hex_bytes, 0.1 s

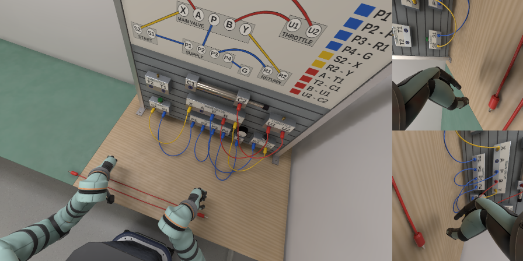R 111 741 112, 56 82 -9, 21 -3 98, 13, tips 13 21 104, 13 57 105, 6 36 62. L -285 743 244, -51 82 26, -43 2 -90, 13, tips 13 -22 105, 13 -58 106, 6 -37 62. Base. Camera 809, 9 86 50, 99 -11 0

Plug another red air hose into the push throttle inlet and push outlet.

8117F28248487F4865D7C80080080080080080080080080081480F82A7AE8067B5D5E800800800800800800800800800800800800
